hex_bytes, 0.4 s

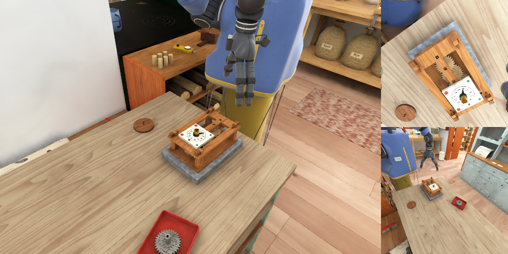R 163 417 704, -1 100 -1, 17 0 -98, 152, tips 0 -91 177, 15 89 178, -15 89 178. Base. Camera 687, 2 65 76, 100 -4 0

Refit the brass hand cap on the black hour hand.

8327EC7D180080080000080080080080080C800800814800800800800
